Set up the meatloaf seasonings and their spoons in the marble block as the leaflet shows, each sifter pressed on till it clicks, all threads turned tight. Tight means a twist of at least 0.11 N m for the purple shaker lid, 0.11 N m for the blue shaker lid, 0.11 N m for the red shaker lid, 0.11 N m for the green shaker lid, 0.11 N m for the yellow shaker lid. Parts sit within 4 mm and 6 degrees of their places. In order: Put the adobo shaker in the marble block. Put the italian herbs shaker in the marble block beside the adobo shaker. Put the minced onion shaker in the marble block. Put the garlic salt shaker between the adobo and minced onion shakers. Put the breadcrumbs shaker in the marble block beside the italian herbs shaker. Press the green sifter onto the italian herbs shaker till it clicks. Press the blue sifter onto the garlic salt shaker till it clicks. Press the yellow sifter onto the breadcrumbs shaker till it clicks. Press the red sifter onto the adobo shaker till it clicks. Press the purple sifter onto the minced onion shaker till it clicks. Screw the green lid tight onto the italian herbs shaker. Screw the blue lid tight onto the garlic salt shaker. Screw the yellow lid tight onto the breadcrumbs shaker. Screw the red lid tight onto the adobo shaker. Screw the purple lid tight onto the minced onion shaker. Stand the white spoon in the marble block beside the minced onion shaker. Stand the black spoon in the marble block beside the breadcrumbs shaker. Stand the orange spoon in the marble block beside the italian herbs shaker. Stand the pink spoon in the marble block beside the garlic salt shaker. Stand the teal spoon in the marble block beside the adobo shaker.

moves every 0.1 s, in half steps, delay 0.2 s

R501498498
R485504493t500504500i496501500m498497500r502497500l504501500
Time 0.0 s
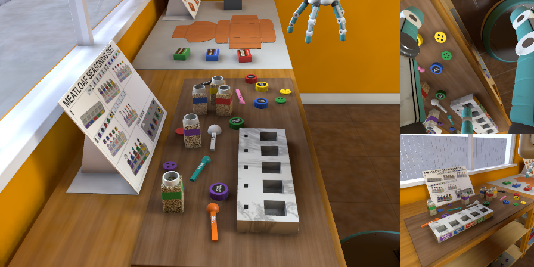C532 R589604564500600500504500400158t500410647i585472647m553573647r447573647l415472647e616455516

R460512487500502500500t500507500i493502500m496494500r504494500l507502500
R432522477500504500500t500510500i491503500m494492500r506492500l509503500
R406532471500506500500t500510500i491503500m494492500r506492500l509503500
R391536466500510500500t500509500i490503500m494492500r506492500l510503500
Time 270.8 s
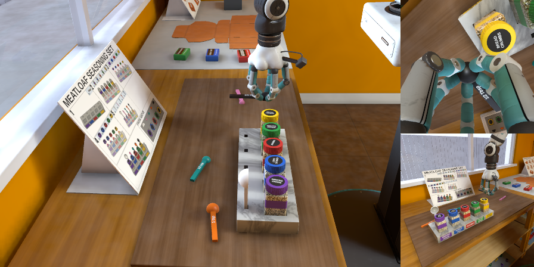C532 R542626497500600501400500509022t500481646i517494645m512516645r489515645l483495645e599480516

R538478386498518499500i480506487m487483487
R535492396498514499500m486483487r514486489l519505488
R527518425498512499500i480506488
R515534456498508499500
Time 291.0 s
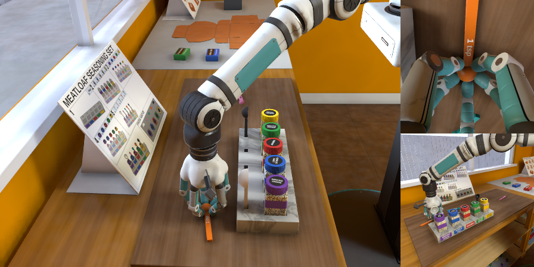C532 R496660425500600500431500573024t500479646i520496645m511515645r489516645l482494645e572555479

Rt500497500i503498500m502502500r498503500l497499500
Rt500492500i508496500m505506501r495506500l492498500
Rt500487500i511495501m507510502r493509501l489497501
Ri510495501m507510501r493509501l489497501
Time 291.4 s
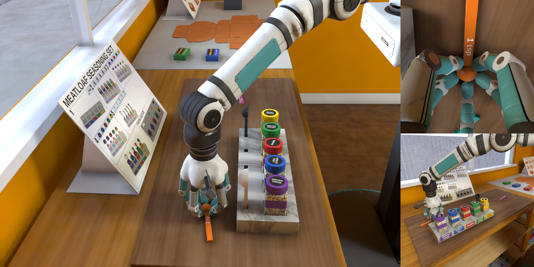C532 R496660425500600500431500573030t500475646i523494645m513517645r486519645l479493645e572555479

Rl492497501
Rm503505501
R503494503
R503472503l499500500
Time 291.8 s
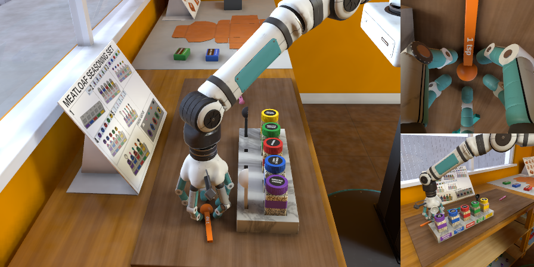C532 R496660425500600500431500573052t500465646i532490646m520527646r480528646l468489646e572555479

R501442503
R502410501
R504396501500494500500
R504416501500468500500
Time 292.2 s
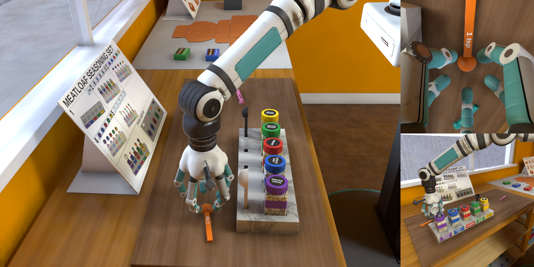C532 R496649425500600500431500573054t500465646i533489646m520528647r480528646l467489646e572545480

R503448503500440500500
R503472503500422500500
R501480503500414500500
R503484503502410501500
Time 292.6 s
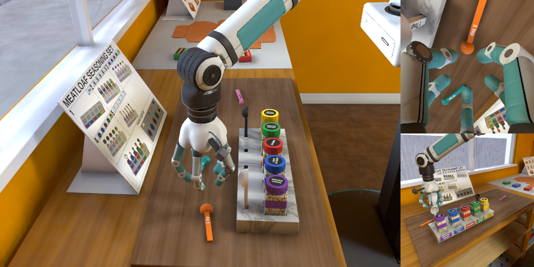C532 R496636425500600500408500540054t500465646i533489646m520528647r480528646l467489646e574535481

R502484501500410500500
R502486501500410500500
R503488503500410500500
R503486503500410500500
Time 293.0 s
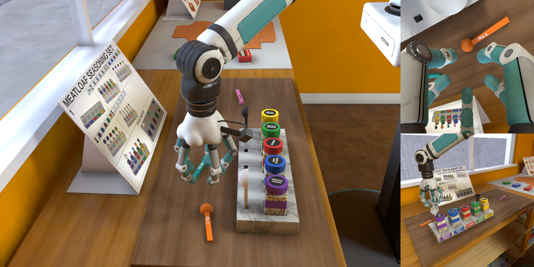C532 R496633425500600500404500473054t500465646i533489646m520528647r480528646l467489646e574534481

R503488503500410500500
R502492501500410500500
R502498501500410500500
R504506501502410501500
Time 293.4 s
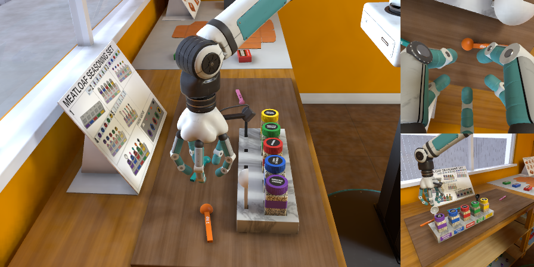C532 R496631425500600500443500418054t500465646i533489646m520528647r480528646l467489646e574533481

R503516503502416501500
R503546503500442500500
R501574503498472499500
R502580501500490500500
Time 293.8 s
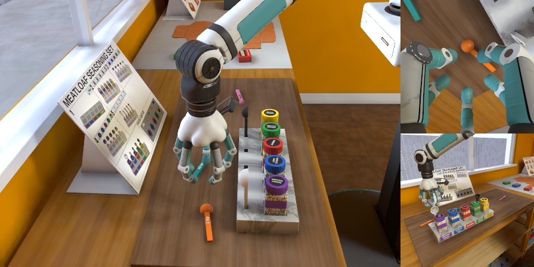C532 R496637425500600500498500400054t500465646i533489646m520528647r480528646l467489646e574537480

R502562501499498502500
R504532501
R503506503
hold
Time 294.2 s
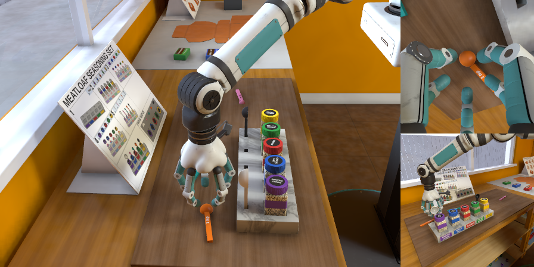C532 R496651424500600500502500400054t500465646i533489646m520528647r480528646l467489646e572546479

hold
R502520501500494500500
R503540499500490500500
R503546499
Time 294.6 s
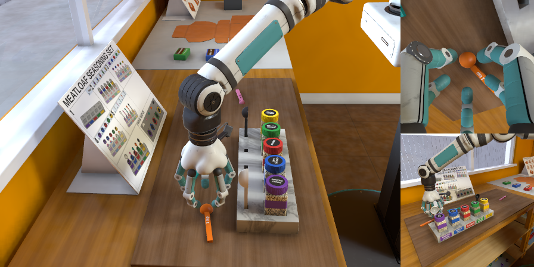C532 R496652424500600500504500400054t500465646i533489646m520528647r480528646l467489646e572548479

R502534501
R503518503
R503504503
hold
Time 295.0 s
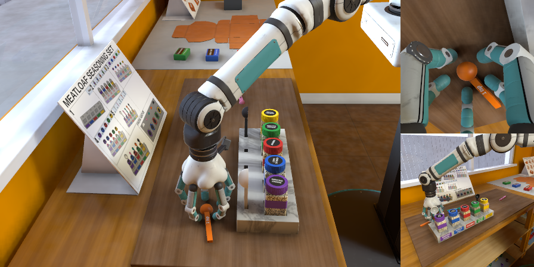C532 R496660424500600500507500400054t500465646i533489646m520528647r480528646l467489646e572556479

R503502503
Ri499500500m499499500r501499500l501500500
Rt500504500i496501500m497496500r503497500l504501500
Rt500507500i493502500m495493500r505494500l507503500
Rt500510500i490503500m493491500r506492500l510504500
Rt500511500i489504500m493491500r506491500l511504500
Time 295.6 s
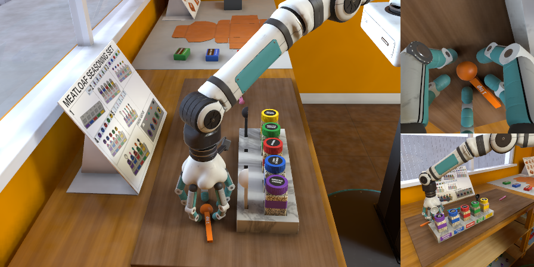C532 R496660424500600500507500400050t500467646i531490646m520527646r481526646l469490646e572556479

Rt500511500i489504500m493491500r506491500l510503500
Rt500503499i495502498m496495498r503495498l505502498
Rt500510494i484505490m489486490r510486490l516505490
Rt500519488i474508481m482476480r518477480l526509481
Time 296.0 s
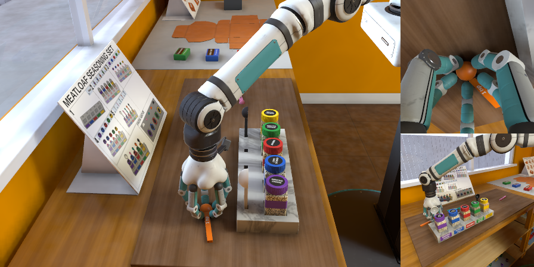C532 R496660424500600500507500400026t500479647i519494647m513517647r487517647l480494647e572556479

Rt500523485i471509477m480474476r521475476l530509477
R503496503500498500500i471509478m480476477r520477478
R503490503
R503480503
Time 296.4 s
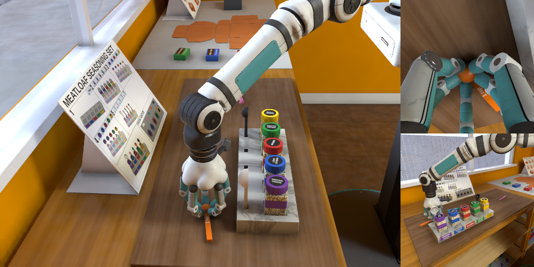C532 R496660424500600500507500400019t500482644i516495644m511513644r489513643l484495644e572556479

R503460503499502502500
R505440504500508500500
R514416509500528500500
R525402519500548500500
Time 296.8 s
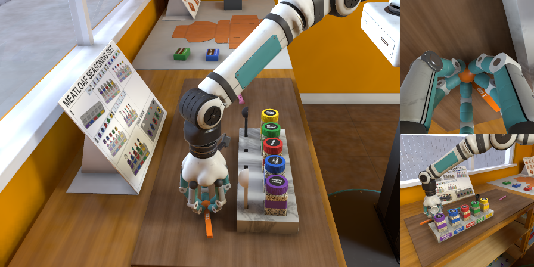C532 R496655424500600500506500400018t500482644i516495644m511513644r489513643l484495644e572548479

R540406530500558500500i471508477m480477477r521478478l530508477
R556422542500564500500
R567440552501570498500
R579456560501576498500
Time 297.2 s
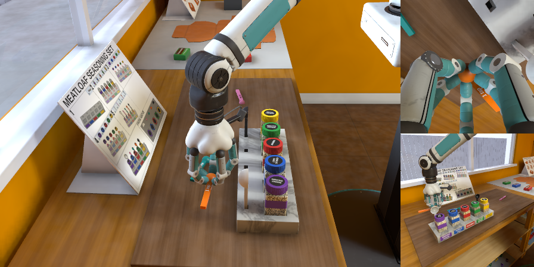C532 R503636429499600500470500405018t500482644i516495644m511513644r489513643l484495643e578521483

R587470567501582498500
R594476572501586498500
R595482574501588498500
R597484575500588500500i470507477m479478477r522479479l530507478
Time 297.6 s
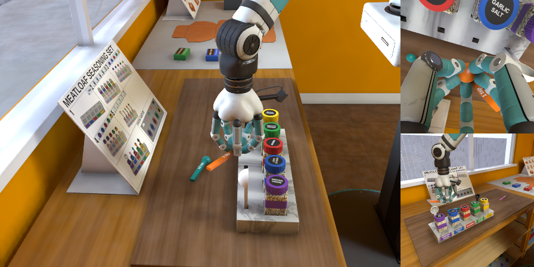C532 R520627442499600500421499438018t500482644i516495644m511513644r489513643l484495643e588499491

R597486575501582498500
R596490572501574498500
R583500562501560498500
R561512546501542498500
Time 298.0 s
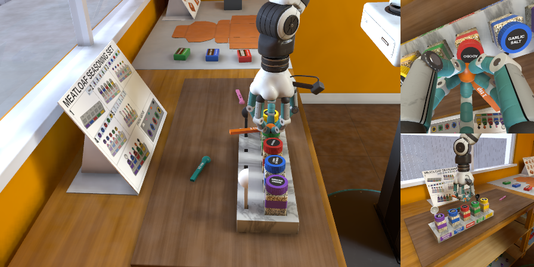C532 R541624458499600500400499498018t500482644i516495644m511513644r489513644l484495644e600485500

R537516529501526498500
R517510512
R505502504500502500500
hold
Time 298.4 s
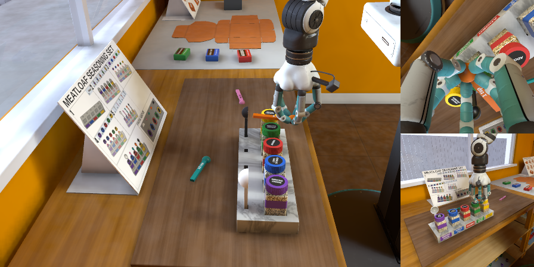C532 R553627466500600500403500526018t500482644i516495644m511513644r489513644l484495644e603482502

hold
R499508502501500498500i470506476m478478477r523480479l530506477
R499520504499500496500
R499524502499500496500
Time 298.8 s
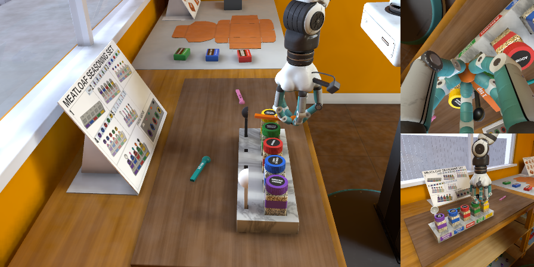C532 R553628467501600500404501526018t500482644i516495644m511513644r489513644l484495644e602483501

R501520503
R501510503
hold
hold
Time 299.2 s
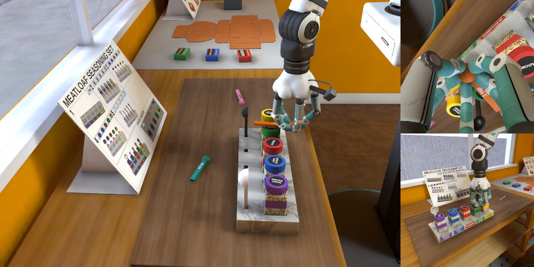C532 R553632467503600500404503526018t500482644i516495644m511513644r489513644l484495644e599486500

Rt500516490i476505483m483482484r518485485l523505484
Rt500506497i491501495m493494495r507495496l509502495
Rt500499500i501500500m500501500r500500501l500500501
Rr500501500l499500500
Rm500501500
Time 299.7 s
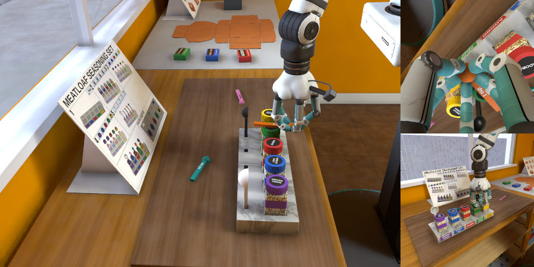C532 R552632467503600500404503526020t500481644i516494644m512513644r488514644l484494644e599485500

Rt500500499i500500499r500501499l500500499
Rt500497499i502499499m501502499r499502499l498499499
Rt500492500i507497500m504507500r497506500l492497500
Rt500492502i509497502m505510501r495509502l491497502
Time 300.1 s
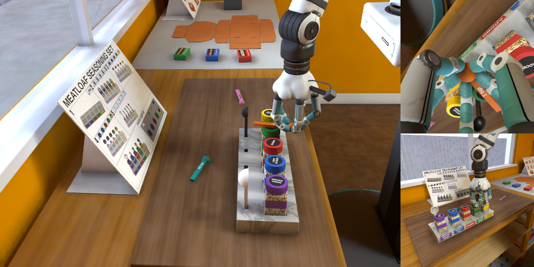C532 R552632467503600500404503526024t500480644i518494644m513515645r487515644l482494644e599485500

Rm504509502
R503500503497502501500t500497502m502504502l496499502
R503498503486508510500i502499501r499502501l498499501
R504496506477516520500r500501501
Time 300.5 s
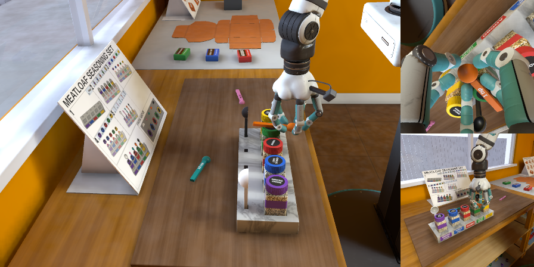C532 R552632467502600500404503527042t500472645i526492645m518524646r483523646l474491646e599485500

R506496508478516522500
R504498506484512522500t500499500l499500500
R503498503487510521500
R507500504490510530500
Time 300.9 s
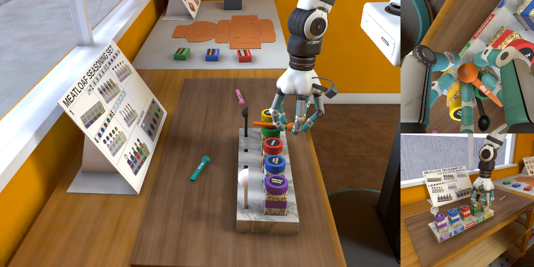C532 R553632467488598486407494536044t500471646i527491646m518524647r482524647l473491646e603482504

R509502505495510547500
R508502501502508556500
R508504503516504554500
R504504499523502550500
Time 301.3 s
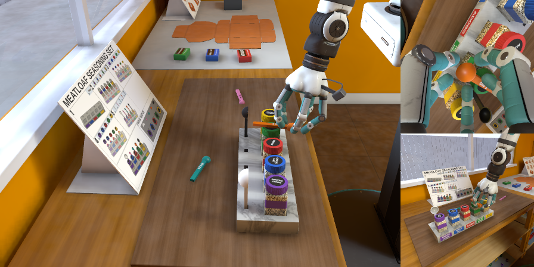C532 R553632467461590482415471544044t500470646i527491646m518524647r482524647l472491646e606481500

R503506497532500551500
R501506496537500554500
R497506497541502554500
R494508498542504552500
